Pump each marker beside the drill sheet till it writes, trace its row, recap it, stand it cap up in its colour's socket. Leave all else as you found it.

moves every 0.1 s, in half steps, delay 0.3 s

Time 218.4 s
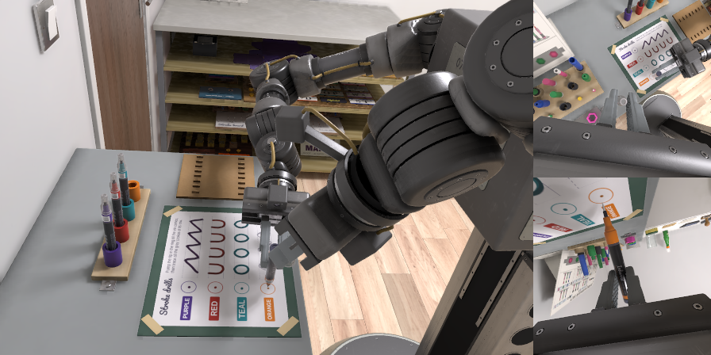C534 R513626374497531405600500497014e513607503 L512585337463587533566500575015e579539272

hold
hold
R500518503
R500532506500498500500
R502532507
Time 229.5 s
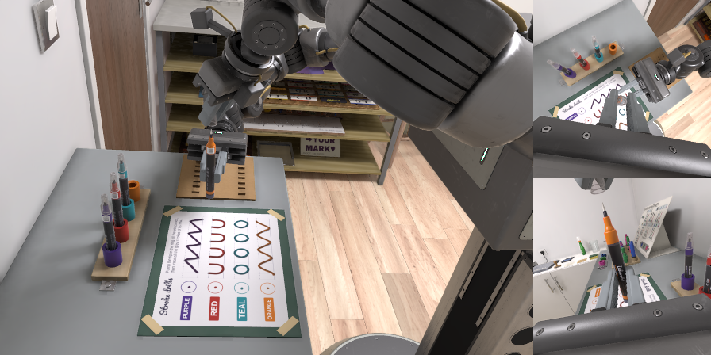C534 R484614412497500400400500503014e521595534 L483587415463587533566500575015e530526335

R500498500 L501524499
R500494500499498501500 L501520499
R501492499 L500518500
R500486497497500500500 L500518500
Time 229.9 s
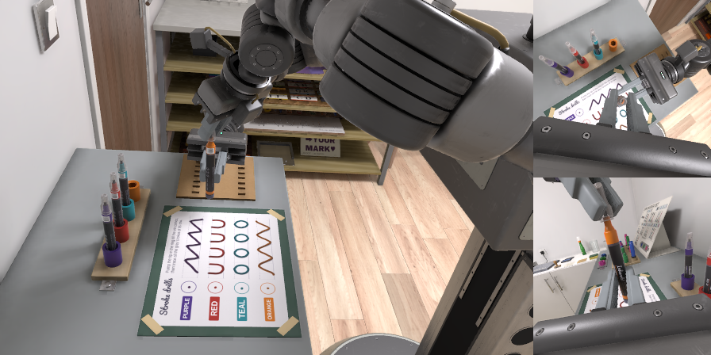C534 R484614412497500400400500503014e521595534 L483594415463587533566500575015e528530334

R501480496494500500500 L500520500
R501474496 L501524499
R501474496 L501528499
R501472496
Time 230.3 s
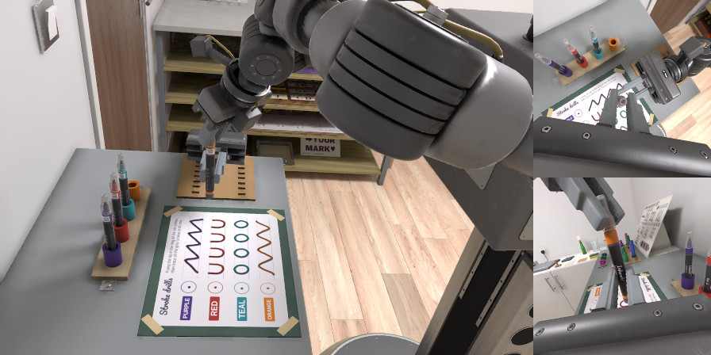C534 R484615412497501400400500503014e521595534 L483597415462586533566500575015e528532334

L501528499498502496500
hold
hold
R498480496 L503516500
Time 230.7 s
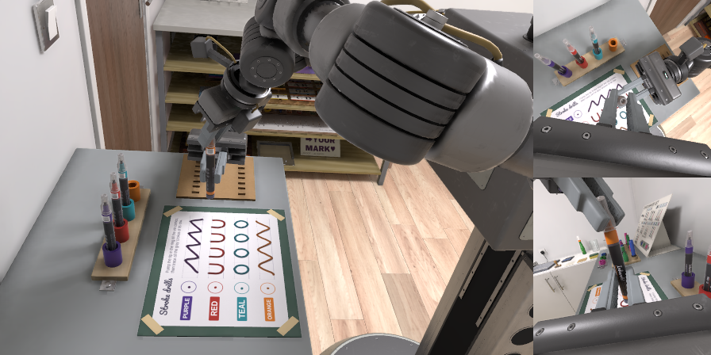C534 R484615412497501400400501503014e521595534 L483597415461586534566500575015e528533333

R500486497494498503500 L503506500
R500494500497500503500 L501498501
R500500500 L501490501
R500504500 L500492500
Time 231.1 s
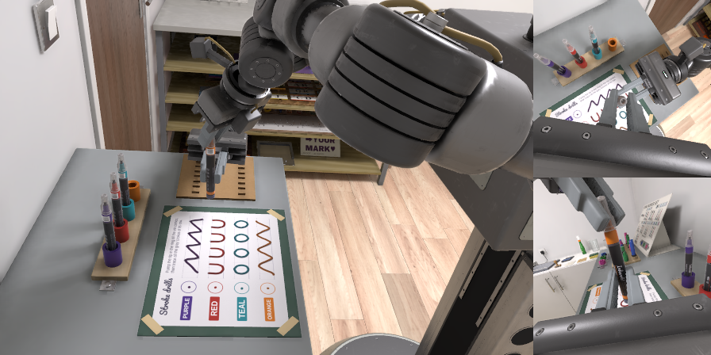C534 R484615412497501400400501503014e521595534 L483597415462586535567499575015e528533333

L500494500
L500496500500500500500
hold
hold
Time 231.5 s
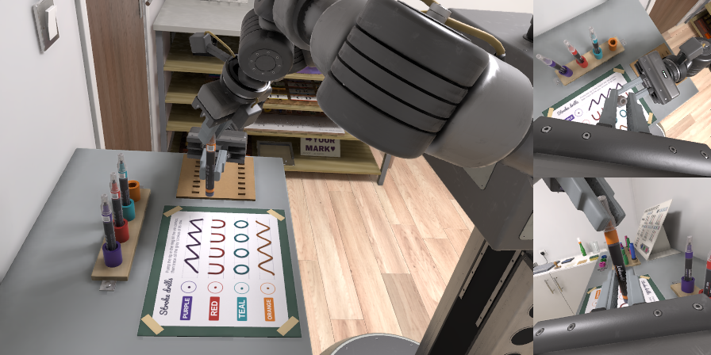C534 R484613412497499400400499503014e521596534 L483595415463587533567500575015e528531334

R500500500500500500500
hold
hold
L503500500
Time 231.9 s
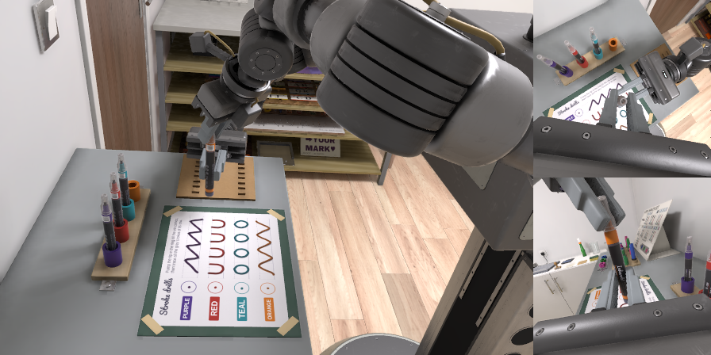C534 R484613412497499400400499503014e521596534 L483595415463587533566500575015e528531334

R501504501500500500516
L503504500
L501510499
R500504506501500499500 L500512500
R502508513503498500500
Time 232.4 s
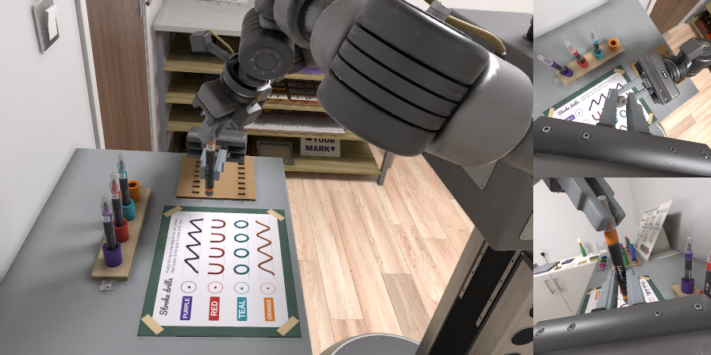C534 R484613412497499400400499503017e521596534 L483595415463587533566500575015e528531334

R502506532503498500500
R503498552 L500498500
R504486578 L493500504
R503478596 L483502512
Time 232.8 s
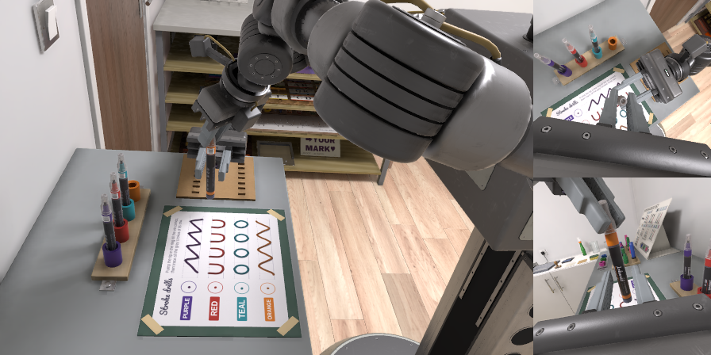C534 R484614413497500400400500503030e521596535 L483597415463587534567500575015e528532334

R502472603 L463508528
R502472600 L445512544
R503478579 L430516555
R500484555 L421516558
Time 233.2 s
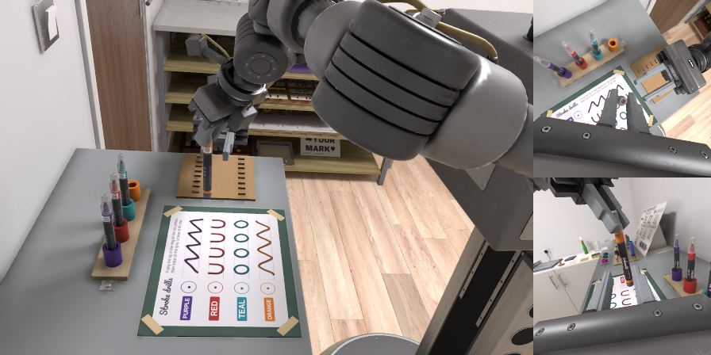C534 R485611429497500400400500503030e528592545 L481597416463587534567500575015e527533335

R499490527 L418516558
R499496510 L418516558
L421516552
L424518541
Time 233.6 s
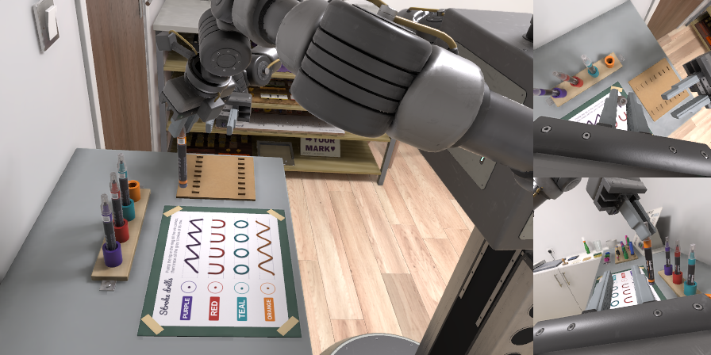C534 R485607444497500400400500503030e536587555 L467600427464587533567499574015e524536349

L429516524
L435516508
L449512499e512526575
L465508497e512520555
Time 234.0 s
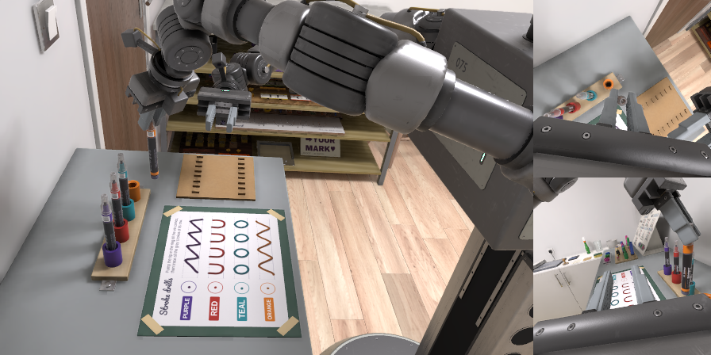C534 R485607445497500400400500503030e537587555 L453603436464587533567499574015e523541369

L482502499e507512531
Le503504511
hold
R501500499
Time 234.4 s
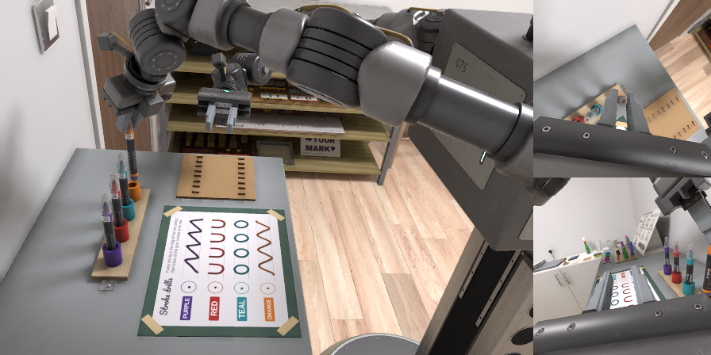C534 R485607445497500400400500503030e537587555 L443606437463587534567499574015e525547384

hold
hold
L500504500
L500510497
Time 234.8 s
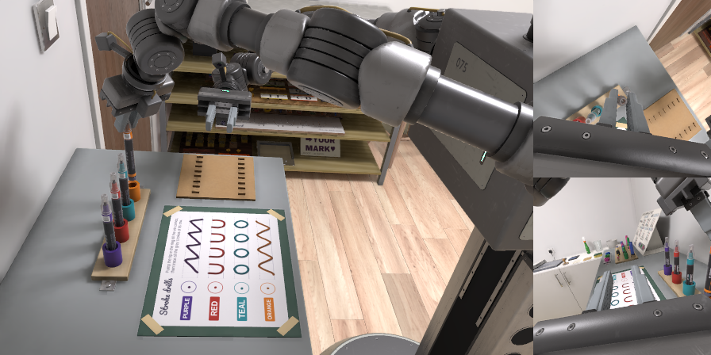C534 R485607444497500400400500503030e537587555 L442606437463587533567500575015e525547385

L500518497
L500524497
L499528499
L500532500
L501534501
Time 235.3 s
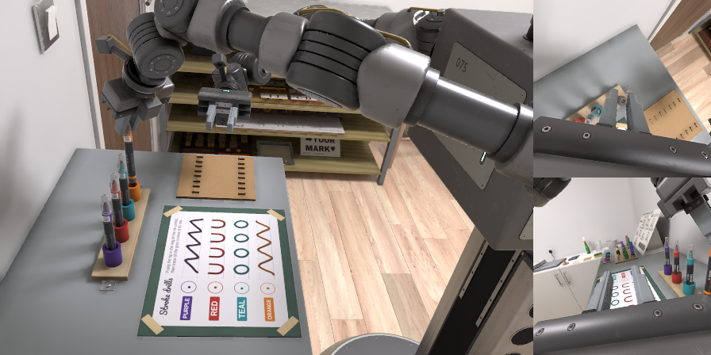C534 R485607445497500400400500503030e537587555 L442607436463587533567500575015e525548385

L500532500
L500524500
L501516499
hold
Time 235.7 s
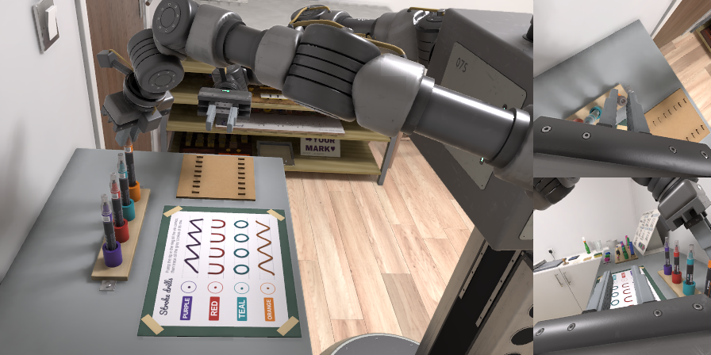C534 R485607445497500400400500503030e537587555 L442613436463587533567500575015e524552384

hold
hold
hold
L500500500500500500516
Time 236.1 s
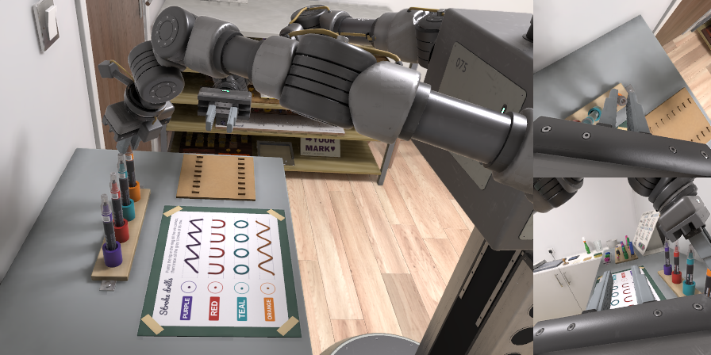C534 R485607445497500400400500503030e537587555 L442618436463587533567500575015e523554383

hold
hold
hold
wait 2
L500496500
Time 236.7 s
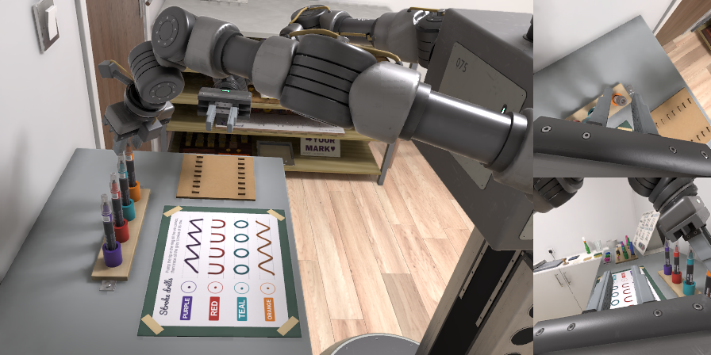C534 R485607445497500400400500503030e537587555 L442618436463587533567500575031e523554383

L500488500
L501478499
L504460498
L507444496
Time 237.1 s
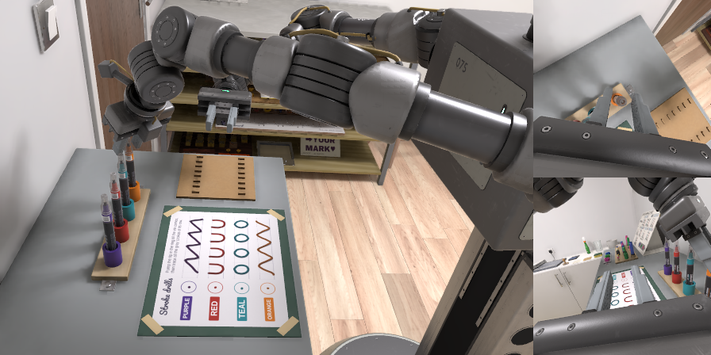C534 R485607445497500400400500503030e537587555 L442617436463587533567500575031e523554383

L518436484
L532438469
L548444455
L555452447e501446388
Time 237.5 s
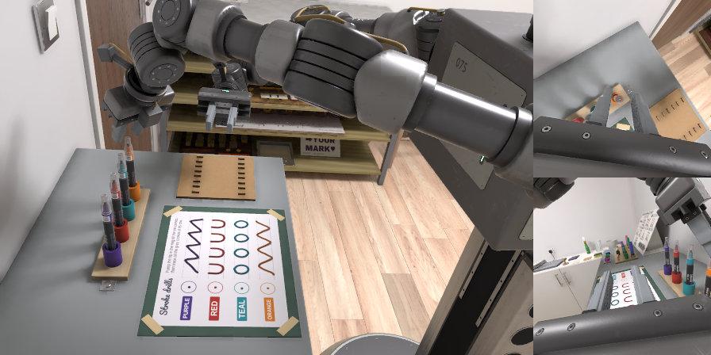C534 R485607445497500400400500503030e537587555 L442609436463587533567500575031e524550383

L548464455
L536476471
L519490488
hold
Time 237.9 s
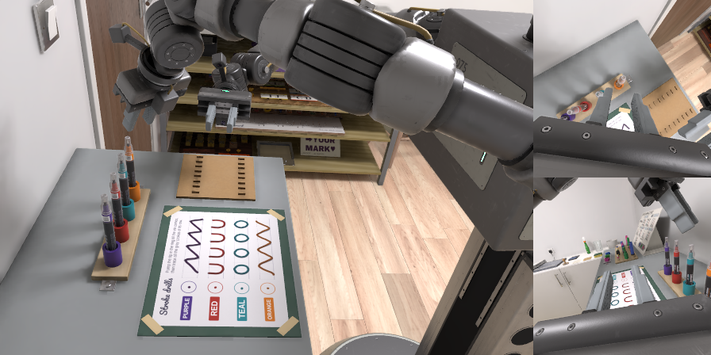C534 R485607445497500400400500503030e537587555 L450599429462586533566500575031e523539365

hold
hold
hold
hold
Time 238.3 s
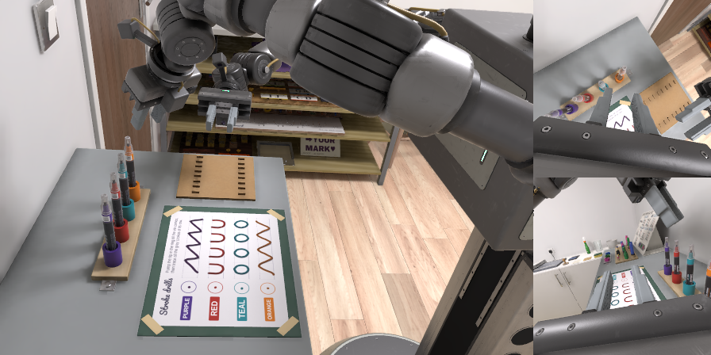C534 R485607445497500400400500503030e537587555 L455596425463587533567500575031e524535357

hold
hold
hold
hold
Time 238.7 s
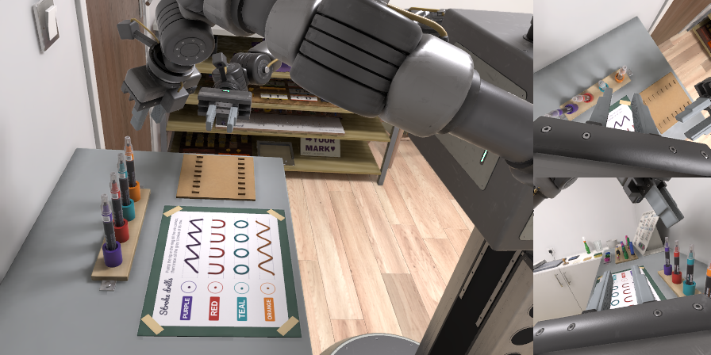C534 R485607445497500400400500503030e537587555 L455596425463587533567500575031e524535357

hold
hold
hold
hold
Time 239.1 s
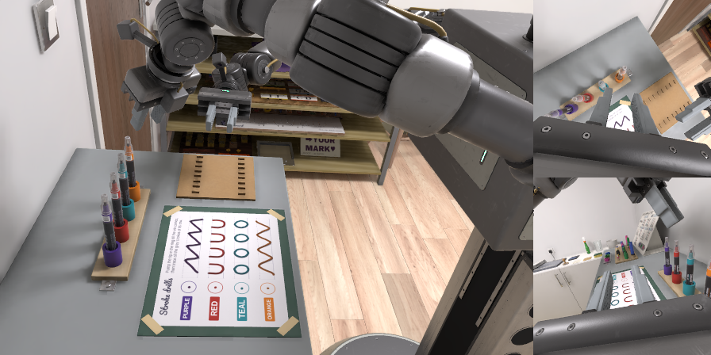C534 R485607445497500400400500503030e537587555 L455596425463587533567500575031e524535357

hold
hold
hold
hold
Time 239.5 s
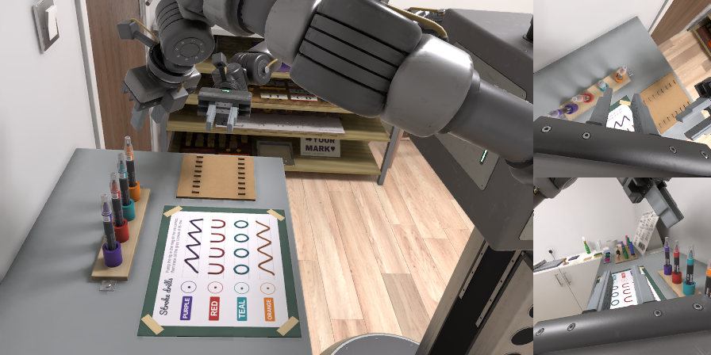C534 R485607445497500400400500503030e537587555 L455596425463587533567500575031e524535357

done
